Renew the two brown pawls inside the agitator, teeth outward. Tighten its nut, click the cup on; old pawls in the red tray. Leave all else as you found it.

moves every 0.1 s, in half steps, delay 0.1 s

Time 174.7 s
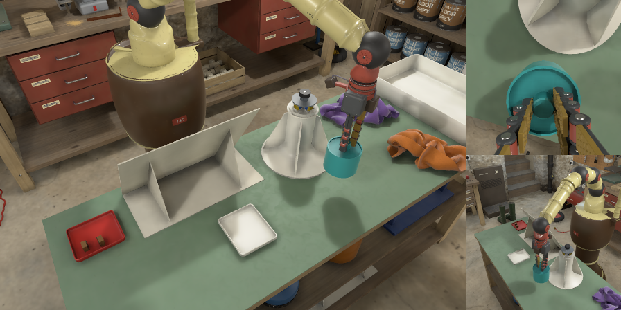C543 R577659437500600499559500581026e497554499

R474404543500494500500
R470408549500494502500
R468412554502494502500
R467418560
R465422564502496500500
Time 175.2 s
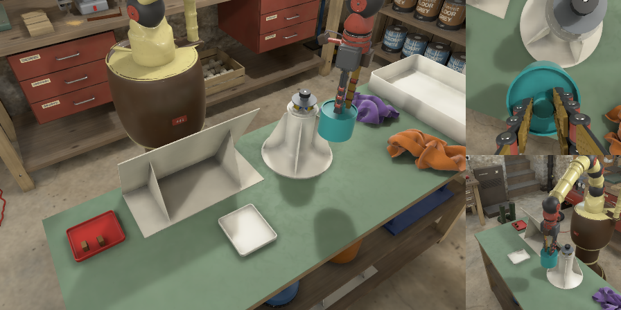C543 R571635450500600499555501584026e487535510

R461430568500496500500
R459440570500496502500
R461458566502496502500
R467476558
R474496545502498502500
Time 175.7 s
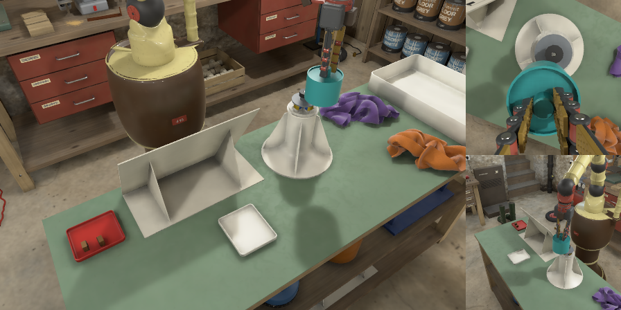C543 R561618468501600498552501586026e474520523

R481506533
R487510521
R491508512
R492502506
R494498502
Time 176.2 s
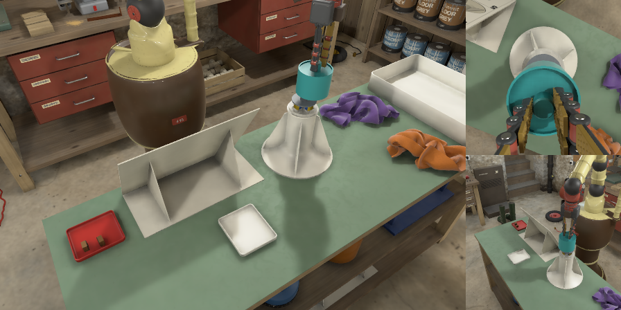C543 R557620475500600499551501586026e471517527

hold
hold
R488506507
R478518511
R475530513
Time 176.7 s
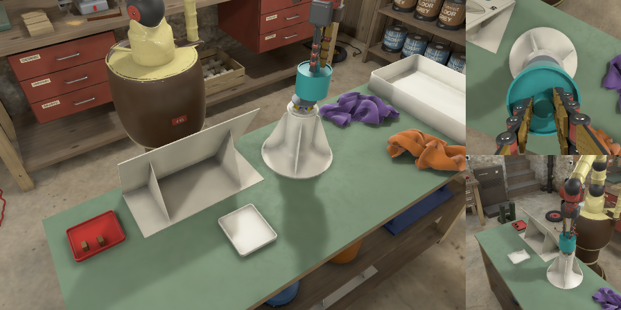C543 R556621476500600500551500586026e470517527

R478536509
R488538505
R496536502
R498528502
R496516500
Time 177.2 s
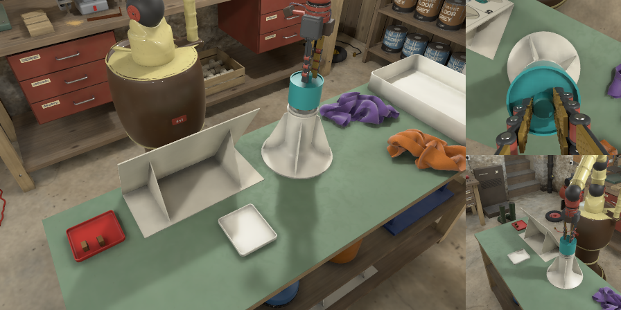C543 R553632478500600500551500586026e470518527

R496502500
hold
hold
hold
R498498502
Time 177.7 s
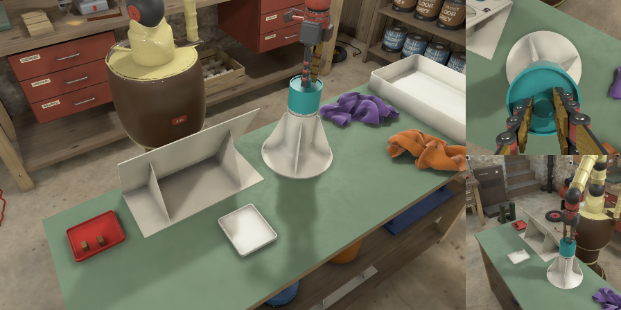C543 R553634478500600499551500586026e471518527

R496502502
R496504500
R496506500
R496506500
R496506502
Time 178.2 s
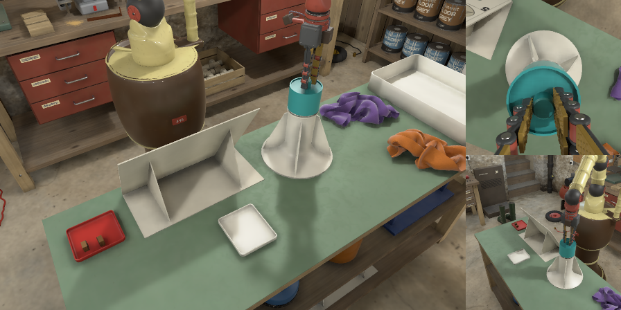C543 R553636478500600499551500586026e471519527

R496506502
hold
R496502500
hold
hold
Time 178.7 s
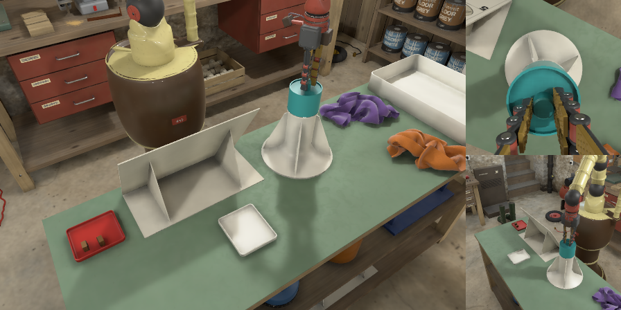C543 R553637478500600499551500586026e472519526

R496506500
R496510500
R496514500
R496518500
R496522502
R496526502
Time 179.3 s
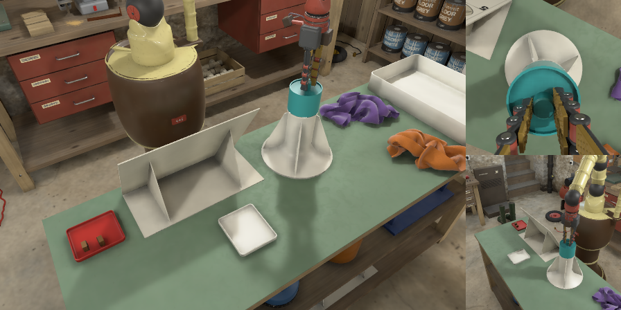C543 R553637478500600499551500586026e472520526

R496526500
hold
R498520500500500500500
R496514500
R496510500
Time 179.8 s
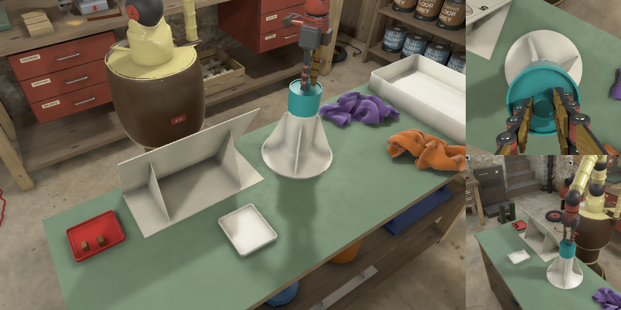C543 R553637478500600499551500586026e473520526

R496504500
R496498500
R496494500
R498492500
hold
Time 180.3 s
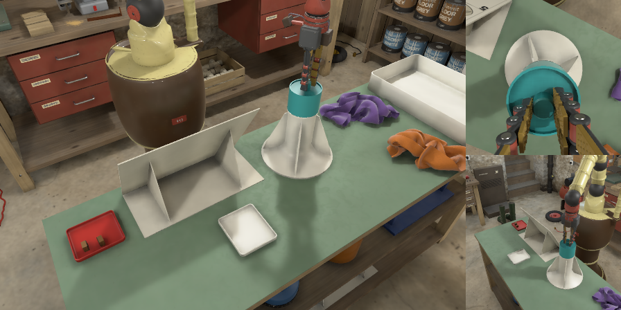C543 R553637478500600499551500586026e472519526

hold
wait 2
R496494500
R496498500500500500522
hold
hold
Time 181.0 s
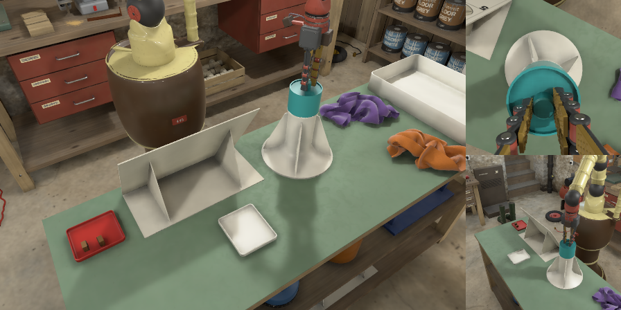C543 R553637478500600499551500586026e472519526

hold
hold
hold
hold
hold
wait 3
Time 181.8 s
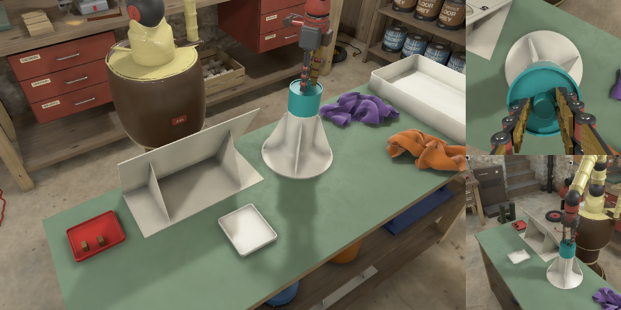C543 R553638478500600500551500586042e472519526

hold
R496494502500500498540
R496484502500500498540
R496468502500500500540
R496446502500500500540
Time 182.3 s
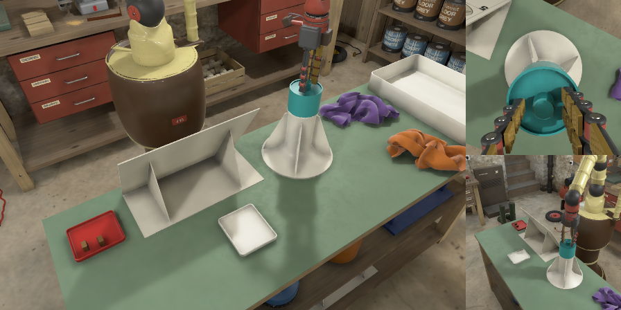C543 R553637478501600499551500586048e471519527

R494430502500500500540
R486420507500500500540
R478422511500500500540
R475430515500500500540
R473444515500500500540
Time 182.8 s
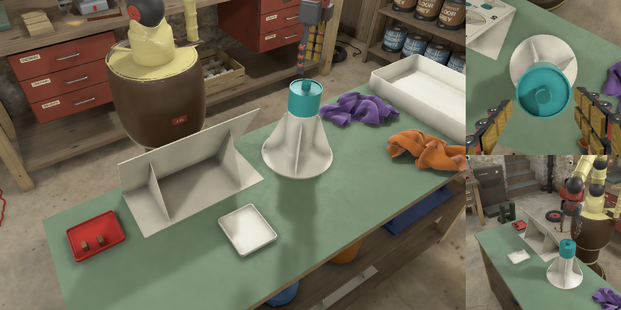C543 R551619479501600499551500586084e464513531

R475462513500500502539
R478472511
R482484509
R486490507
R490494504
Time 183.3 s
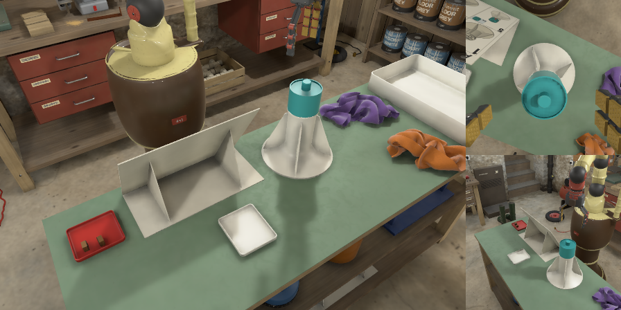C543 R545610483500600499551501586128e458509535

hold
hold
hold
hold
hold
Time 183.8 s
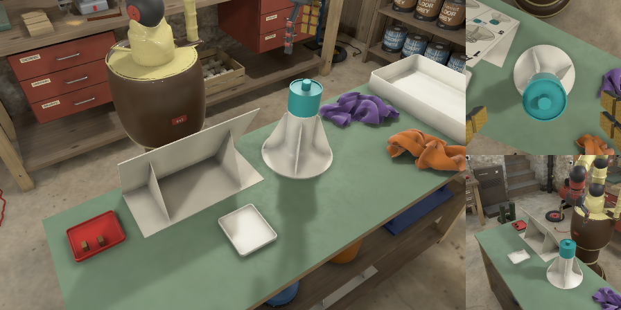C543 R544610483500600499551501586132e457509535

hold
hold
hold
hold
hold
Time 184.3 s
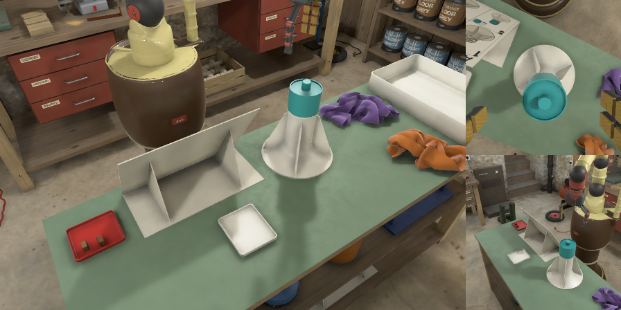C543 R544610483500600499551501586132e457509535

hold
hold
hold
hold
hold
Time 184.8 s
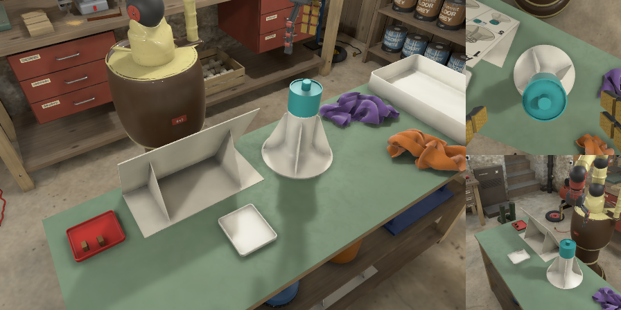C543 R544610483500600499551501586132e457509535

done
